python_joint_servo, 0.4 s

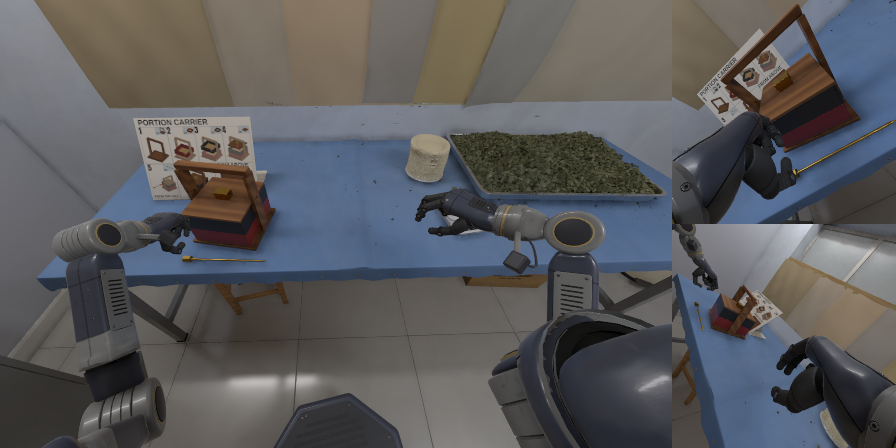R joints 93 37 -54 114 88 -78 -38, 431 -301 985, 44 30 -85, 69 49 53, 26, tips 15 27 124, 23 67 125, 6 67 125, -10 40 66, -22 39 60. L joints 34 36 -20 88 30 -77 -19, 593 301 876, 17 -3 -99, -96 20 -17, 8, tips 17 -30 106, 18 -63 107, 6 -44 74, -10 -40 66, -21 -39 60. Torso joints 521. Base. Head -12 47. Camera 111 -17 1382, 67 -14 -73, -21 -98 0
right.servo_j([1.616, 0.647, -0.941, 1.989, 1.541, -1.357, -0.658])
right.gripper.move(0.026)
right.move_thumb(0.015, 0.027, 0.124)
right.move_index(0.023, 0.067, 0.125)
right.move_middle(0.006, 0.067, 0.125)
right.move_ring(-0.010, 0.040, 0.066)
right.move_little(-0.022, 0.039, 0.060)
left.servo_j([0.602, 0.625, -0.357, 1.543, 0.527, -1.351, -0.337])
left.gripper.move(0.008)
left.move_thumb(0.017, -0.030, 0.106)
left.move_index(0.018, -0.063, 0.107)
left.move_middle(0.006, -0.044, 0.074)
left.move_ring(-0.010, -0.040, 0.066)
left.move_little(-0.021, -0.039, 0.060)
torso.move(0.521)
base.move(0.000, 0.000, 0.000)
head.move(-0.209, 0.819)

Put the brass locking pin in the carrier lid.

right.move_thumb(0.015, 0.026, 0.124)
right.move_little(-0.021, 0.039, 0.060)
left.servo_j([0.588, 0.547, -0.363, 1.435, 0.519, -1.188, -0.415])
left.move_index(0.017, -0.063, 0.107)
left.move_middle(0.006, -0.043, 0.073)
left.move_ring(-0.010, -0.041, 0.066)
